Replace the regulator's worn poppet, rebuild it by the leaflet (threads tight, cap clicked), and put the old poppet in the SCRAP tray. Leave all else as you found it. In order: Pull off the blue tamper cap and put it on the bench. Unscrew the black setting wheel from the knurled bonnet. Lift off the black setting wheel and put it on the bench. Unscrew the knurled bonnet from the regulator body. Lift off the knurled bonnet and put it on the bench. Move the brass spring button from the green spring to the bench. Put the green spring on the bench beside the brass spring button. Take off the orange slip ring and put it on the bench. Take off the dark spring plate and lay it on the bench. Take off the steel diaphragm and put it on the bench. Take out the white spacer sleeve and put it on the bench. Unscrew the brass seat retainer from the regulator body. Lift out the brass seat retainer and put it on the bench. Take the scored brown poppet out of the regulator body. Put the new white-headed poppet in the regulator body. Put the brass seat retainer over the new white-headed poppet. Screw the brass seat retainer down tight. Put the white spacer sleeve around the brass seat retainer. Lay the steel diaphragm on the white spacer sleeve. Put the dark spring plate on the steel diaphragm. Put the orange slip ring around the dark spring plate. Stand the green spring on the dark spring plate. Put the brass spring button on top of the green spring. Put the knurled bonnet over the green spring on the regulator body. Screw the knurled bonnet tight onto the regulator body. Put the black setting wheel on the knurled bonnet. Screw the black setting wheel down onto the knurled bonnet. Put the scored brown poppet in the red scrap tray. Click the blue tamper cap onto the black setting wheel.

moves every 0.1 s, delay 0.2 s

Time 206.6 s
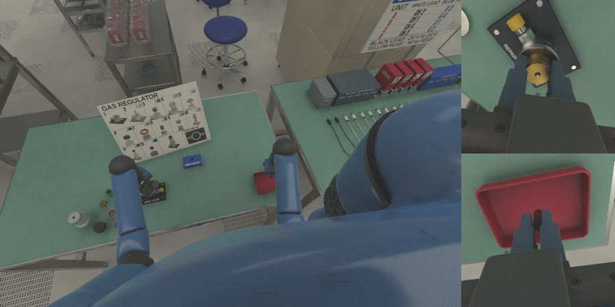C561 R547705338500600500597500523011e547651258 L413706321500600500564500577027e440649246

L500500500500552500500
L500500500500551500500
L500500500500551500500
L500500500500552500500
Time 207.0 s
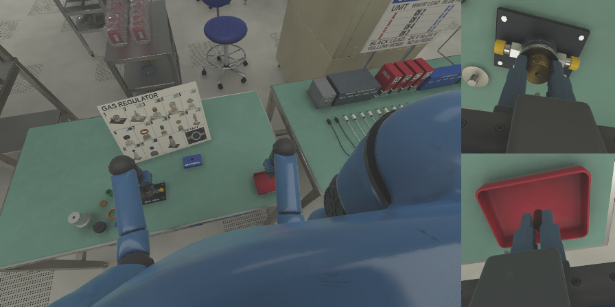C561 R547705338500600500597500523011e547651259 L413706321500600500600500499027e440649246

L500500500500552500500
L500500500500551500500
L500500500500551500500
L500500500500552500500
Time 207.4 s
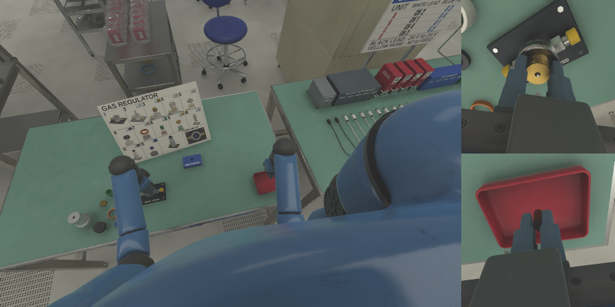C561 R547705338500600500597500523011e547651259 L413706321500600500576500435027e440649246

L500500500500548500500
L500500500500531500500
hold
hold
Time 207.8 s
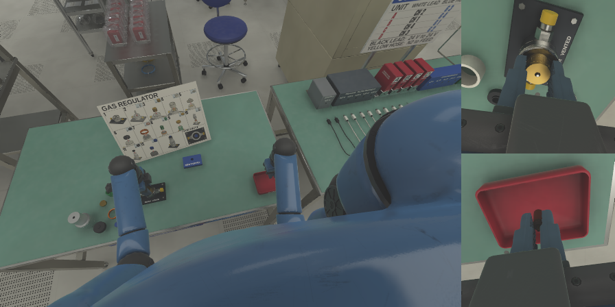C561 R547705338500600500597500523011e547651259 L413706321500600500516500401028e440649246

hold
L500500500500510500500
L500500500500518500500
L500500500500513500500
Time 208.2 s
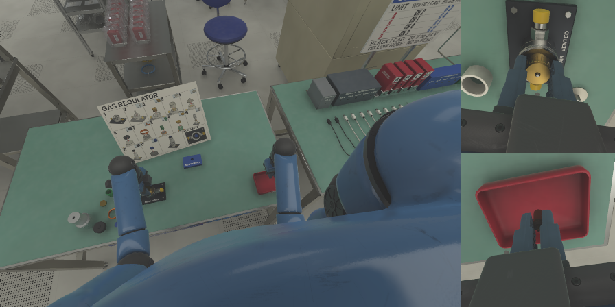C561 R547705338500600500597500523011e547651259 L413706321500600500506500400027e440649246

L500500500500505500500
hold
hold
L500500500500502500512
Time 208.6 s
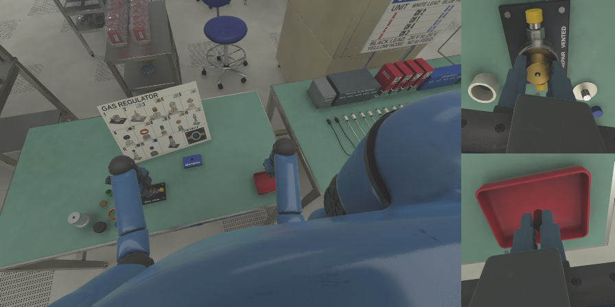C561 R547705338500600500597500523011e547651259 L413706321500600500495500400027e440649246

hold
hold
L500500500500501500500
L500500500500497500500
L500500500500477500500
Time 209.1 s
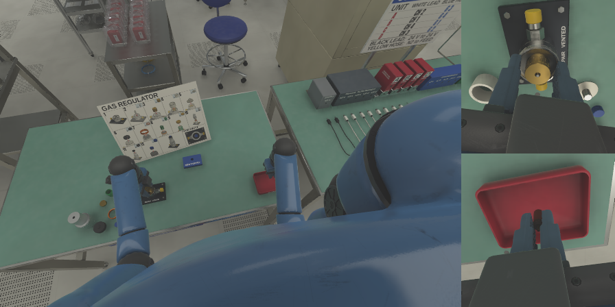C561 R547705338500600500597500523011e547651259 L413706321500600500494500400039e440649246

L500499500500456500500
L500499500500447500500
L500500500500446500500
L500500500500446500500
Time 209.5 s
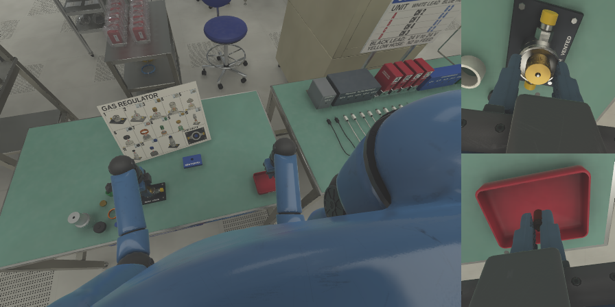C561 R547705338500600500597500523011e547651259 L413706321500600500548500412039e440649246

L500499500500449500500
L500494500500466500500
L501489499500484500500
L500486500500491500500
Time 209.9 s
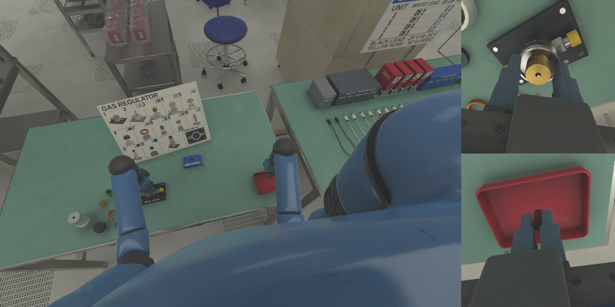C561 R547705338500600500597500523011e547651259 L413705321500600500593500463039e440649246

L498485502500491500518
L492486508500489500500
L484491515500486500500
L477500523500484500500
